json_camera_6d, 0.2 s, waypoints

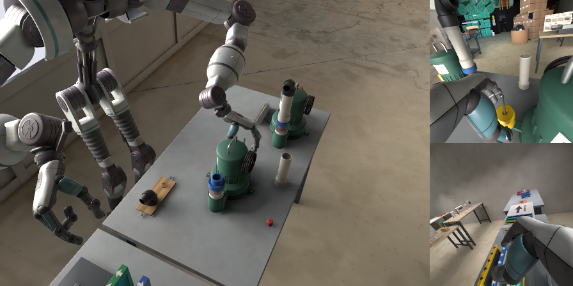R -297 190 811, 69 69 23, -41 64 -65, 35, tips 21 20 153, 22 96 155, 9 55 93. L 119 20 1468, 5 93 37, -98 11 -15, 73, tips 21 -12 154, 33 -105 155, 9 -105 155. Base. Camera 1125, 1 -72 -70
{"right": {"position": [-0.297, 0.190, 0.811], "rotation": [0.593, -0.352, -0.724, -0.415, 0.638, -0.649], "gripper": 0.035, "thumb": [0.021, 0.020, 0.153], "index": [0.022, 0.096, 0.155], "middle": [0.009, 0.055, 0.093]}, "left": {"position": [0.119, 0.020, 1.468], "rotation": [0.181, 0.360, -0.915, -0.982, 0.112, -0.151], "gripper": 0.073, "thumb": [0.021, -0.012, 0.154], "index": [0.033, -0.105, 0.155], "middle": [0.009, -0.105, 0.155]}, "base": [0.000, 0.000, 0.000]}

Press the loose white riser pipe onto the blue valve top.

{"right": {"position": [-0.297, 0.190, 0.811], "rotation": [0.593, -0.351, -0.724, -0.415, 0.637, -0.649], "gripper": 0.035, "thumb": [0.022, 0.020, 0.153], "index": [0.022, 0.096, 0.155], "middle": [0.009, 0.054, 0.093]}, "left": {"position": [0.124, -0.012, 1.443], "rotation": [0.189, 0.323, -0.927, -0.980, 0.127, -0.155], "gripper": 0.069, "thumb": [0.021, -0.014, 0.154], "index": [0.033, -0.102, 0.155], "middle": [0.009, -0.102, 0.155]}, "base": [0.000, 0.000, 0.000]}
